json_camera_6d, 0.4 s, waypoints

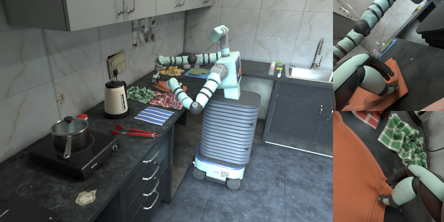R -89 -244 2160, 7 79 61, -58 53 -62, 18, tips 12 24 105, 18 55 106, 3 55 105. L 116 -162 2000, 17 64 75, -34 75 -57, 17, tips 13 -24 105, 18 -55 105, 4 -54 105. Base. Camera 1597, 2 -89 -45
{"right": {"position": [-0.089, -0.244, 2.160], "rotation": [0.808, 0.314, -0.498, -0.585, 0.529, -0.615], "gripper": 0.018, "thumb": [0.012, 0.024, 0.105], "index": [0.018, 0.055, 0.106], "middle": [0.003, 0.055, 0.105]}, "left": {"position": [0.116, -0.162, 2.000], "rotation": [0.926, 0.159, -0.342, -0.339, 0.749, -0.570], "gripper": 0.017, "thumb": [0.013, -0.024, 0.105], "index": [0.018, -0.055, 0.105], "middle": [0.004, -0.054, 0.105]}, "base": [0.000, 0.000, 0.000]}

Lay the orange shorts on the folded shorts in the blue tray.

{"right": {"position": [-0.090, -0.245, 2.154], "rotation": [0.797, 0.318, -0.513, -0.601, 0.493, -0.629], "gripper": 0.025, "thumb": [0.013, 0.020, 0.105], "index": [0.018, 0.058, 0.106], "middle": [0.003, 0.058, 0.105]}, "left": {"position": [0.114, -0.163, 1.993], "rotation": [0.927, 0.155, -0.343, -0.341, 0.732, -0.590], "gripper": 0.025, "thumb": [0.013, -0.021, 0.105], "index": [0.018, -0.058, 0.105], "middle": [0.004, -0.058, 0.105]}, "base": [0.000, 0.000, 0.000]}
